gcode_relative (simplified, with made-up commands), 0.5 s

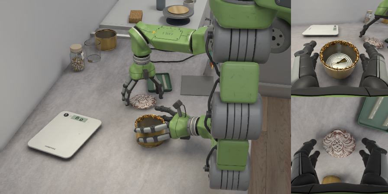R 614 -134 789, 0 0 -100, -55 -84 0, 117, tips 18 -67 147, 18 66 147, -18 65 147, -18 -66 147. L 458 21 822, 95 17 -26, 17 -99 -1, 122, tips 18 70 147, 18 -68 148, -18 -68 148, -18 68 148. Camera -293 977 1711, 53 -65 -54, -79 -62 -2

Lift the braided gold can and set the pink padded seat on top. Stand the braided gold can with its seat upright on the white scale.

T1 G91 G1 X-0.6 Y0.3 Z-13.4 A0.0 B0.0 C0.0 S117.2
T1 M100 (thumb) 0.0 2.8 -0.7
T1 M100 (index) 0.0 -0.5 0.8
T1 M100 (middle) 0.0 -1.6 0.6
T1 M100 (ring) 0.0 3.1 -0.7
T2 G91 G1 X0.0 Y0.9 Z-27.0 A0.0 B0.0 C0.0 S126.1
T2 M100 (thumb) 0.0 3.0 -0.6
T2 M100 (index) 0.0 -5.5 -1.4
T2 M100 (middle) 0.0 -5.5 -1.4
T2 M100 (ring) 0.0 5.5 -1.4
